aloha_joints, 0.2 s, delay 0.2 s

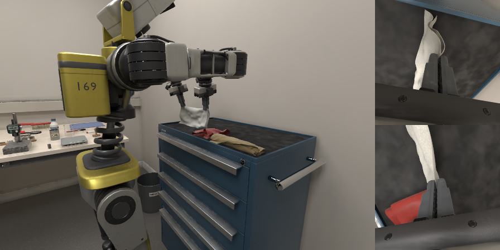R joints 94 0 -86 74 -97 80 -16, 495 104 515, 22 19 -96, 97 -2 22, 2. L joints 115 65 -115 98 -77 70 -57, 488 317 515, 23 -18 -96, 97 7 22, 3. Torso joints 484. Base. Camera -117 -626 614, 55 81 -20, 83 -56 0
[2.014, 1.138, -2.001, 1.714, -1.352, 1.225, -0.995, 0.02, 1.634, 0.008, -1.508, 1.283, -1.690, 1.401, -0.284, 0.02, 0.484, 0.000, 0.000, 0.000]

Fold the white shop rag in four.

[1.999, 1.251, -2.025, 1.887, -1.489, 1.127, -0.909, 0.05, 1.611, 0.054, -1.566, 1.470, -1.803, 1.347, -0.114, 0.03, 0.484, 0.000, 0.000, 0.000]
